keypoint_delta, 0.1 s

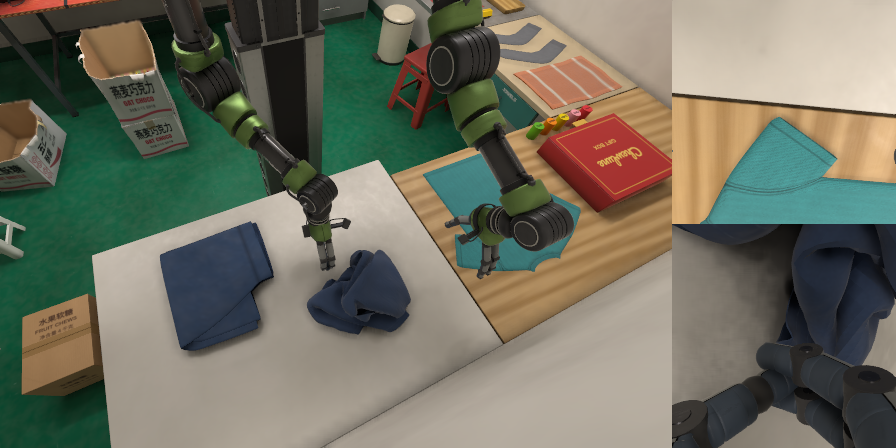R 17 821 333, 20 73 -65, 22 -68 -70, 0, tips 0 1 139, 12 -6 142, -12 -6 142. L 366 701 344, 0 100 0, -43 0 90, 126, tips 0 75 145, 12 -74 147, -12 -74 147. Base. Camera 865, 4 87 50, 100 -5 0

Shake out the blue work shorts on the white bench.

R505493480491519526494518516t500492502i500512506m500512506 L500500500 B500500500
